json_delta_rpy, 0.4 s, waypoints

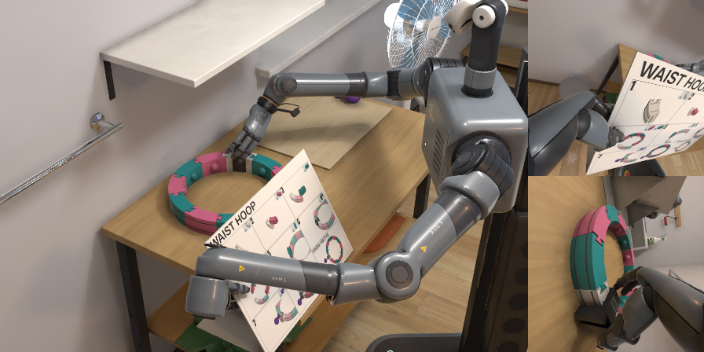R 599 -389 68, 60 -10 -79, 17 99 0, 81, tips 17 -2 124, 28 95 124, 6 95 125, -17 95 121. L 581 301 148, -67 -55 -50, -74 44 51, 0, tips 17 -39 124, 24 -52 126, 6 -53 124, -13 -54 121. Camera 510 1409 1205, 1 -82 -57, -100 0 -2

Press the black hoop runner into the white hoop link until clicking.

{"right": {"position": {"x": -0.1, "y": -0.4, "z": 16.6}, "rotation": {"roll": 0.1, "pitch": 0.0, "yaw": 0.0}, "grip": 0.83, "thumb": {"thumb_x": 0.0, "thumb_y": 0.5, "thumb_z": 0.0}, "index": {"index_x": 0.2, "index_y": 0.1, "index_z": -0.1}, "middle": {"middle_x": 0.0, "middle_y": 0.3, "middle_z": -0.1}, "ring": {"ring_x": 0.2, "ring_y": 0.2, "ring_z": 0.0}}, "left": {"position": {"x": -0.3, "y": -0.2, "z": 0.4}, "rotation": {"roll": 0.1, "pitch": 0.1, "yaw": 0.0}, "thumb": {"thumb_x": 7.1, "thumb_y": -32.0, "thumb_z": -16.0}, "index": {"index_x": -2.0, "index_y": 20.3, "index_z": -9.1}, "middle": {"middle_x": 0.0, "middle_y": 8.0, "middle_z": -4.0}, "ring": {"ring_x": -1.0, "ring_y": 3.2, "ring_z": -1.3}}}
